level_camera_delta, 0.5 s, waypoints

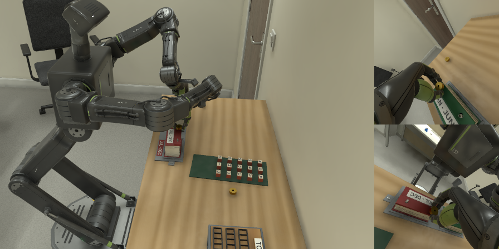R -7 785 1186, -7 100 1, -98 -7 19, 20, tips 15 28 125, 24 62 126, 6 63 126, -10 41 66, -21 39 59. L 3 784 1375, 3 100 8, -33 8 -94, 19, tips 15 -28 126, 25 -62 126, 6 -62 126, -10 -40 66, -21 -39 59. Base. Camera 880, 2 55 84, 100 -3 0

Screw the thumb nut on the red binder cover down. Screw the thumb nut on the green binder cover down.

R502501500501599500483t503520492i499492496m500493495r500500495l501501495 L500501500499599501483t503476491i497514495m499510494r500500496l500500497
